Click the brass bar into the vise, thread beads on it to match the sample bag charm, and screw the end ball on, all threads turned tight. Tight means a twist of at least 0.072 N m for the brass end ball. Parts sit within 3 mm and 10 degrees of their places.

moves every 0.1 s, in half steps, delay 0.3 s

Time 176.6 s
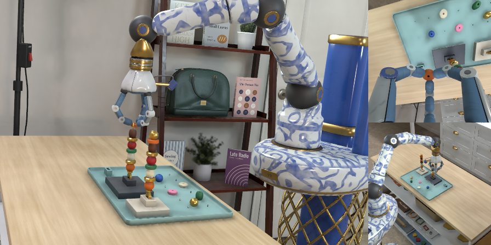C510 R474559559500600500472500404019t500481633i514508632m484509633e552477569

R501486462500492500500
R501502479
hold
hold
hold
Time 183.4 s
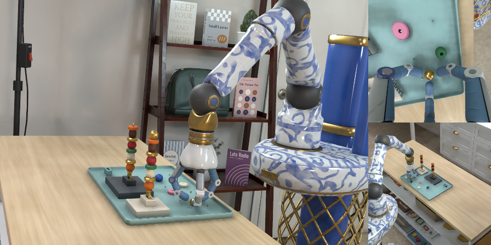C510 R516597522500600500592500461030t500477633i520511632m480511633e566480557

Rt500506500i496498500m505497500
R500500500
Rt500506499i496497500
Rt500504499i496497500m505497499
Rt500504500i496497500m505497499
Rt500499500i499500500m501500499
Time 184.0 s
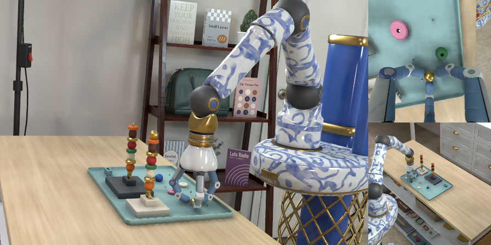C510 R516598522500600500592500461023t500481633i517510632m483510633e565480557

Rt500500499i497499498m503498498
Rt500502497i496498496m505497496
R500496500
R500486500t500504498
R496466502t500503499i496498499
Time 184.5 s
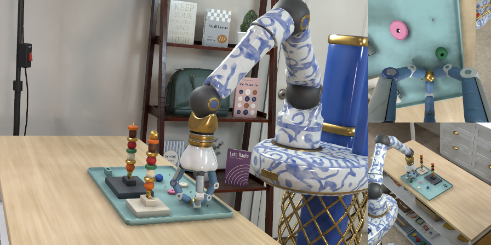C510 R516598522500600500592500461018t500482633i515509633m485508633e565480557

R491442505500498500500
R480420510500496500500e514466527
R466406517500494500500i496497498e506466530
R451406523500492500500e495472534
R438410527500492500500e485480532
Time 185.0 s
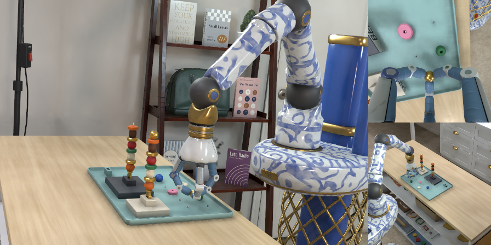C510 R515591522500600500592500461017t500483632i514508632m486508632e567477560

R432414530500492500500
R430416531500490500500
R429422533502490499500
R421430535502492499500
R417444535500492500500
